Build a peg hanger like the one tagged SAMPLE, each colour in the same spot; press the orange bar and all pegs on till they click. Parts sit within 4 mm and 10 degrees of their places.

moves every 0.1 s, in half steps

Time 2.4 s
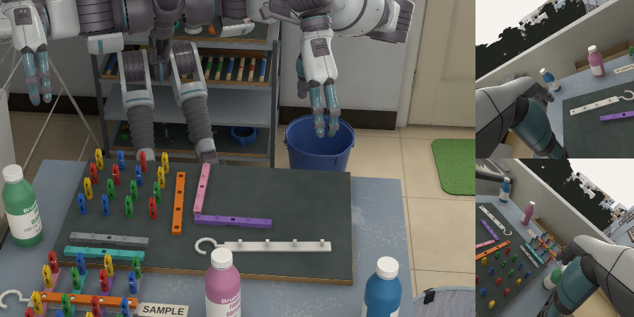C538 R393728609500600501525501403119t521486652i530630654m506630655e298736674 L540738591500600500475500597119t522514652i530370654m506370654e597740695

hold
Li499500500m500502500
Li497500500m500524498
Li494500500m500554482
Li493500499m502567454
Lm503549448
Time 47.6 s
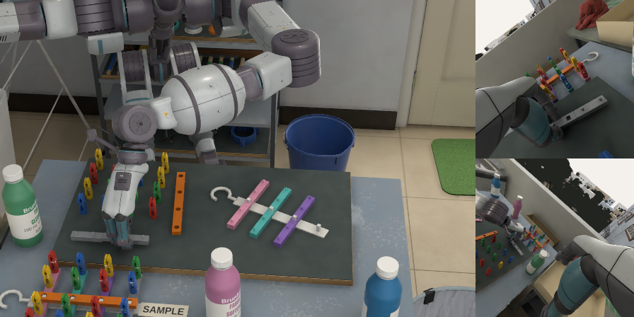C538 R361718611500600501525501403119t521486652i530630654m506630655e289742688 L436797558500600500511500599012t521461654i529428656m505427655e535741650

L565472510500480500500
L593474513500472500500e559476526
L610480516500468500500e566476531
L616486516501466499500e570484535
Re500500500 L616492516503466500500e563488534
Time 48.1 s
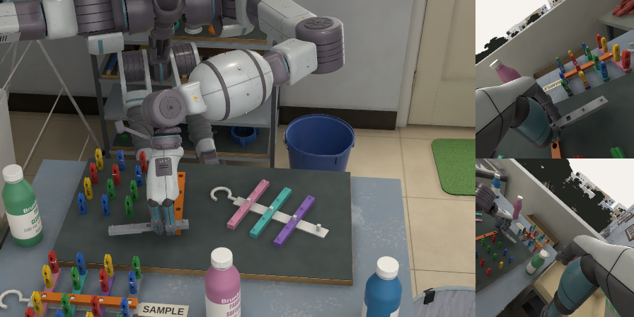C538 R362718612500600500525500403119t521486652i530630654m506630655e290743688 L461791562500600500486500599012t521461654i530429655m506427655e551736657

L616494513503466500500e563490536
L617494515501466499500e556490535
L617502517501466499500e557496536
L616496516501466499500e552490536
L617502515503464497500e549496533
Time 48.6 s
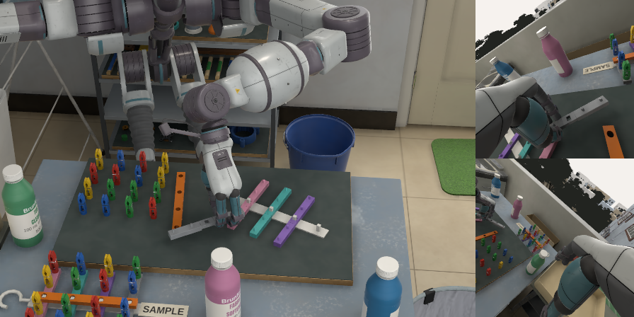C538 R362718612500600501525501403119t521486652i530630654m506630655e290742688 L493790566499600500455499589012t521461653i530429655m506427655e568734668

L616498513501464499500e546496536
L616502516501466499500e545502535
L616500516501466499500e545504535
L616500516501466499500e539502535
L614502515500466497500e535502533
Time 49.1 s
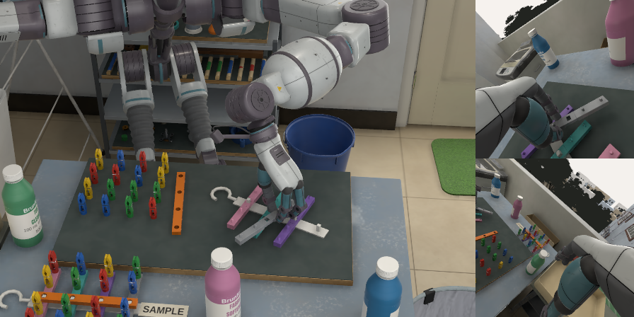C538 R362718612500600501525501403119t521486652i530630654m506630655e289742688 L524790570499600501428499570012t521461653i530429655m506427655e580735678

L609504514500468497500e532498533
L599506513501472499500
L575504508501478499500
L551506506501484499500
L524504502499492499500
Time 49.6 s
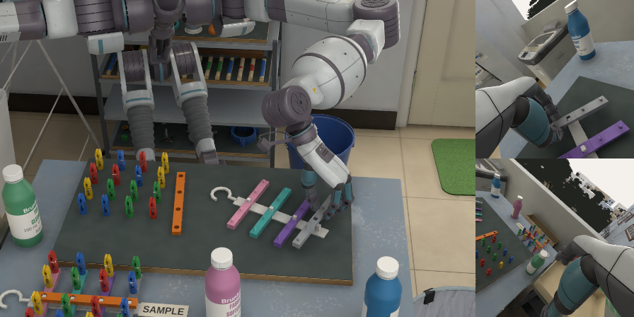C538 R362718612500600500525501403119t521486652i530630654m506630655e289742688 L548792573500600501414499551012t521461653i530429655m506427655e587736684

hold
L499500501
hold
L500500500500498500500
L500506500496496499500
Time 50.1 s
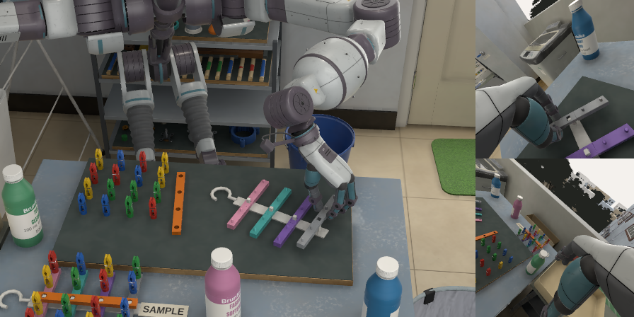C538 R362718612500600501525501403119t521486652i530630654m506630655e289742688 L549792573500600500413500550012t521461653i530429655m506427655e588737684

L499514501493494498500
L499518501
L499520501e501502501
L500524500499500499500
L500524500t504479494
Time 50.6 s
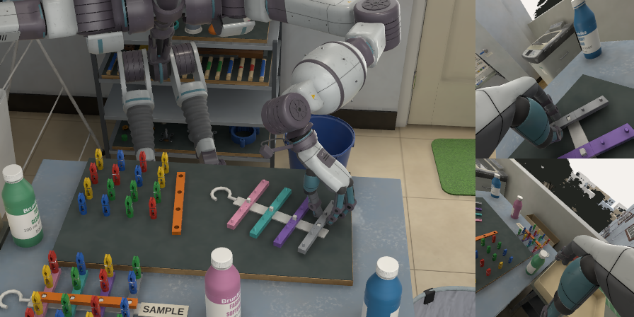C538 R362718612500600501525501403119t521486652i530630654m506630655e289742689 L549797573501600497412503547012t521461653i530429655m506427655e588738684

L500518500500500500500
hold
hold
L500500500t503485496i499511496m501505498
Lt501496499i500503499m500501499
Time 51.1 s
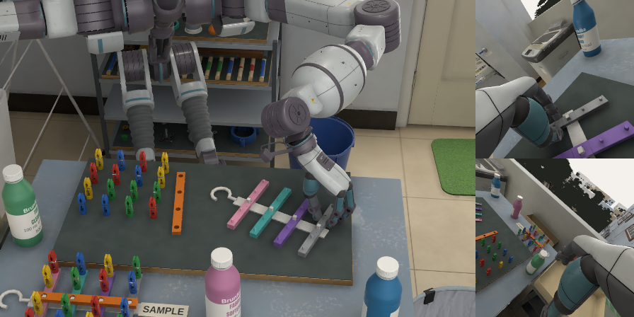C538 R362718612500600501525501403119t521486652i530630654m506630655e289742689 L549799573501600497412502547013t521461654i530428656m506427655e588739684

Lt500501500i500499500m500499500
hold
L500498500t500501500m500499500
L500494500t500501500i500499500m500499500
L500484500t500503500i500497500m500497500
L497474500500502500500t500506500i500491499m500494500
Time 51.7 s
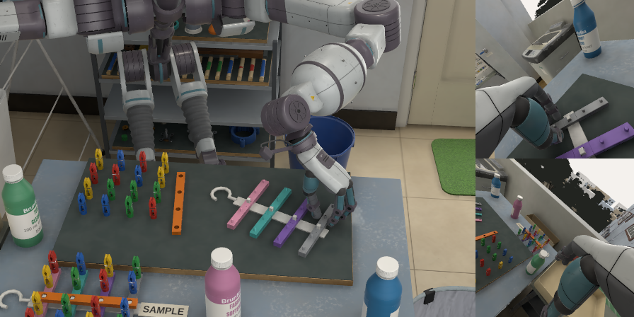C538 R362718612500600501525501403119t521486652i530630654m506630655e289742689 L548796573501600497412503548020t521464654i530425656m506424655e588739684

L483472503500518500500t500508500i500489499m500491500
L463476505500536497500t500509499i500488499m500489500e512486516
L449482508499550496500t500505500e514486520
L439486509499560496500e519492526
L436490509500564497500t501500500e519502523
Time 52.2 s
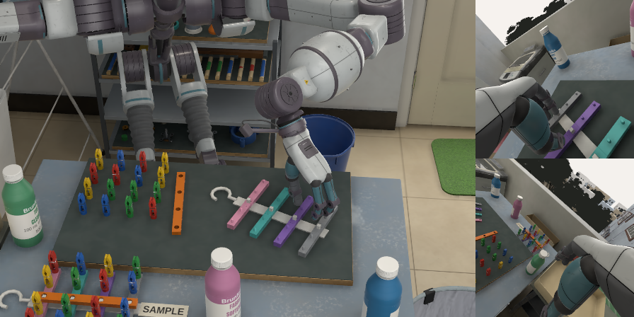C538 R361718612500600501525501403119t521486652i530630654m506630655e289742688 L536791574503600496439505579041t521473654i530412655m506412655e591736689

L436494509500564497500t501499500e515504519
L435494507499564499500e515504519
L435496507499564499500e514510514
L435496507501564499500e511512509
L436500509501564499500e507508504
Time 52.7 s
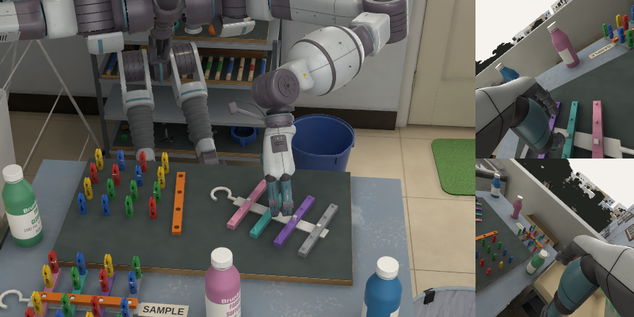C538 R362718612500600501525501403119t521486652i530630654m506630655e289742688 L519790577504600495495506600040t521473654i530411655m506412655e594737692

L435500507499564499500
L435498507499564499500
L435500507500564500500
L435500507500562500500e489512483
L435502507500562497500
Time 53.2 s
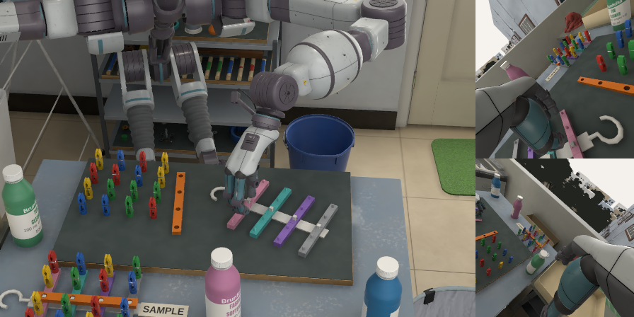C538 R362718612500600501525501403119t521486652i530630654m506630655e289742688 L501790579504600492552505585040t521473654i530411655m506412655e593740690

L435500507500564497500
L433502506501564499500
L433504506501564499500
L433504506500564497500e457528450
L436504506501562496500e451520450
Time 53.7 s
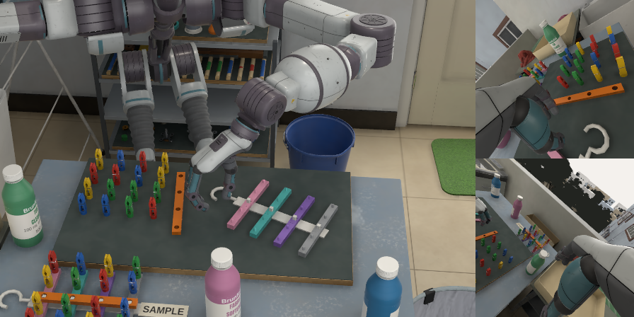C538 R362718612500600501525501403119t521486652i530630654m506630655e289742688 L483790581502599490591503540040t521473654i530411655m506412655e584747679

L438504508503560497500e446526447
L443504508503556497500e446522452
L455510505501544499500
L469504502500530497500
L484508504501516499500
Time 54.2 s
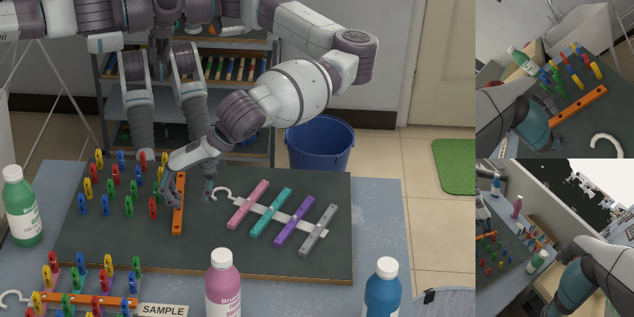C538 R361718612500600501525501403119t521486652i530630654m506630655e289742689 L471791583500599490600500501040t521472654i530411655m506412655e572752668

hold
hold
hold
L501512499
L501526499
